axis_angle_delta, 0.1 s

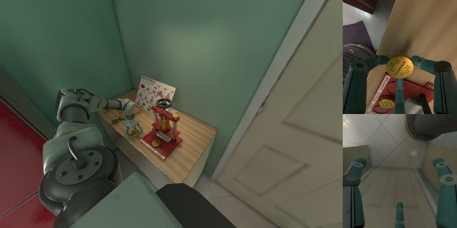R 399 -287 283, 0 0 -100, 37 93 0, 142, tips 0 -82 147, 71 41 147, -71 41 147. L 312 644 44, 0 0 -100, 48 88 0, 53, tips 0 34 146, 30 -17 146, -30 -17 146. Base. Head 44 39. Camera 86 62 685, 56 53 -64, 69 -72 0

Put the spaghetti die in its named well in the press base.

right position: 0.0 0.0 0.0
left position: 3.4 -7.3 1.9; rotation: -0.03 0.02 1.00 2.0; gripper: 3.8; thumb: 0.0 -1.5 -0.5; index: -1.9 1.2 -0.7; middle: 1.9 1.1 -0.7
base: 0.0 0.0 0.0
